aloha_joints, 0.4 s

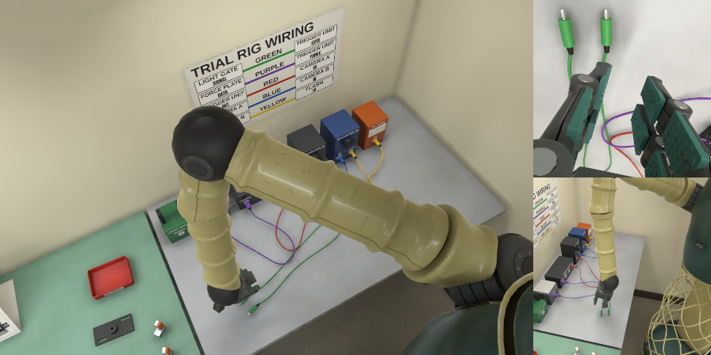R joints 116 -1 11 117 90 31 -134, 579 -212 84, 2 -37 -93, 75 -61 26, 32. Torso joints 830. Base. Camera 300 115 1264, 25 -49 -83, -93 -35 -7
[2.025, -0.014, 0.187, 2.046, 1.577, 0.538, -2.331, 0.29, 0.830, 0.000, 0.000, 0.000]

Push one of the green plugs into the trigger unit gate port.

[2.024, 0.074, 0.195, 2.106, 1.410, 0.377, -2.422, 0.29, 0.830, 0.000, 0.000, 0.000]
